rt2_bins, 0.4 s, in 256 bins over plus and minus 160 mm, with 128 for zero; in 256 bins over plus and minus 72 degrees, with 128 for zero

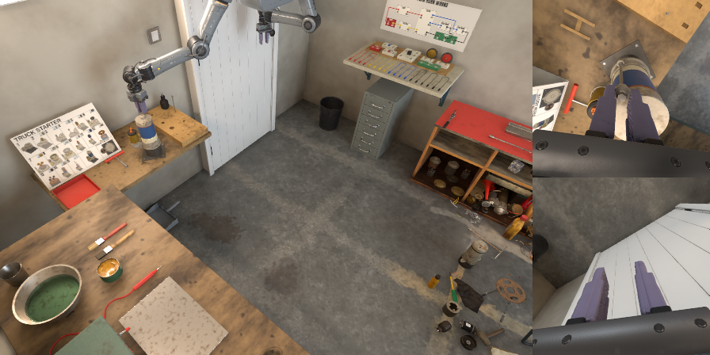R 250 -264 317, 0 0 -100, 34 94 0, 35. L 254 730 257, -1 -1 -100, -96 -28 1, 18. Base. Camera -1212 1425 1266, 45 -53 -72, -76 -65 1

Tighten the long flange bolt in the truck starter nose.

0 128 128 128 128 128 128 161 128 127 129 129 127 131 255 128 128 128
